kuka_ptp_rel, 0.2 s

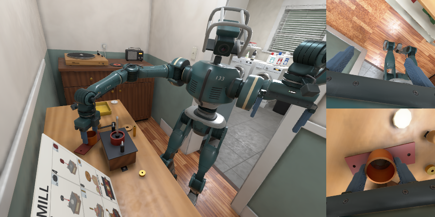R joints 90 30 -103 44 -81 81 82, 620 -327 38, 0 -1 -100, -94 -35 1, 58. L joints -11 127 34 108 131 -95 35, 357 312 316, 0 0 -100, 0 -100 0, 110. Torso joints 373. Base. Camera 912 220 529, -76 -45 -47, -56 82 13

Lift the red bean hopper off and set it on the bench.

R: PTP_REL {A1 -0.40, A2 -0.16, A3 -0.02, A4 -0.30, A5 -0.01, A6 -0.32, A7 -0.12}
R: GRIP(47.9)
L: PTP_REL {A1 -0.14, A2 0.11, A3 0.03, A4 -0.12, A5 0.03, A6 0.04, A7 -0.05}
